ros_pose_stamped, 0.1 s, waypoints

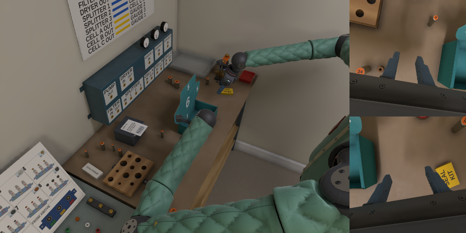R 718 -471 110, 36 11 -93, 33 -94 1, 70. L 667 -5 117, 49 6 -87, 12 -99 0, 34. Camera 232 676 1034, 41 -60 -69, -81 -58 1
right_pose: {position: {x: 0.7179, y: -0.4707, z: 0.1105}, orientation: {x: -0.968, y: -0.165, z: -0.188, w: 0.025}}
right_gripper: {position: 0.0702}
left_pose: {position: {x: 0.6667, y: -0.0055, z: 0.1170}, orientation: {x: -0.966, y: -0.058, z: -0.253, w: 0.014}}
left_gripper: {position: 0.0344}

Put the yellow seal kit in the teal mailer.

right_pose: {position: {x: 0.7166, y: -0.5369, z: 0.1079}, orientation: {x: -0.968, y: -0.214, z: -0.130, w: 0.022}}
left_pose: {position: {x: 0.6561, y: 0.0624, z: 0.1149}, orientation: {x: -0.972, y: -0.049, z: -0.228, w: 0.012}}
